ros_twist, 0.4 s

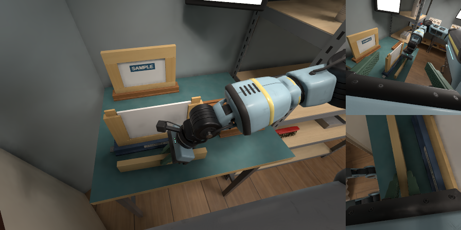R 407 -31 37, 2 54 -84, 100 -4 0, 19. L 347 302 393, 33 -91 -25, -94 -34 -1, 110. Base. Head -12 49. Camera 188 -16 513, 64 -13 -76, -21 -98 0

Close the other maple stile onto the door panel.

right_twist: {linear: {x: 0.000, y: 0.000, z: 0.070}, angular: {x: 0.00, y: 0.00, z: 0.00}}
right_gripper: {position: 0.000}
left_twist: {linear: {x: 0.000, y: 0.000, z: 0.000}, angular: {x: 0.00, y: 0.00, z: 0.00}}
left_gripper: {position: 0.110}
cmd_vel: {linear: {x: 0.000, y: 0.000}, angular: {z: 0.000}}
head: {pan: 0.00, tilt: 0.00}
